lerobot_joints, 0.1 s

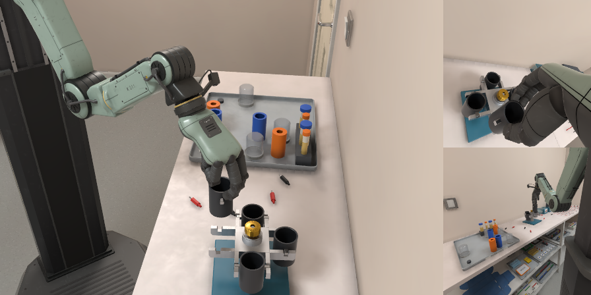R joints -18 23 104 -6 -90 8, 662 192 230, -1 0 -100, 99 15 -1, 44, tips 20 23 149, 31 86 150, 8 87 150, -13 52 68. Torso joints 817. Base. Camera 1317 -233 883, -68 44 -58, 54 84 0
{"j1.pos": -18.4, "j2.pos": 22.6, "j3.pos": 103.6, "j4.pos": -5.8, "j5.pos": -89.9, "j6.pos": 8.0, "grip.pos": 38, "thumb_x.pos": 19.6, "thumb_y.pos": 23.3, "thumb_z.pos": 148.5, "index_x.pos": 30.8, "index_y.pos": 86.0, "index_z.pos": 149.8, "middle_x.pos": 8.2, "middle_y.pos": 86.5, "middle_z.pos": 150.0, "ring_x.pos": -13.3, "ring_y.pos": 52.1, "ring_z.pos": 67.7, "t1.pos": 816.5, "forward.pos": 0.0, "left.pos": 0.0, "turn_left.pos": 0.0}

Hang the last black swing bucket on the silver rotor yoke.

{"j1.pos": -16.4, "j2.pos": 24.9, "j3.pos": 100.4, "j4.pos": -7.4, "j5.pos": -89.0, "j6.pos": 9.7, "grip.pos": 25, "thumb_x.pos": 20.7, "thumb_y.pos": 41.2, "thumb_z.pos": 145.3, "index_x.pos": 29.6, "index_y.pos": 78.3, "index_z.pos": 148.7, "middle_x.pos": 8.1, "middle_y.pos": 77.7, "middle_z.pos": 147.5, "ring_x.pos": -13.3, "ring_y.pos": 52.2, "ring_z.pos": 67.7, "t1.pos": 816.5, "forward.pos": 0.0, "left.pos": 0.0, "turn_left.pos": 0.0}
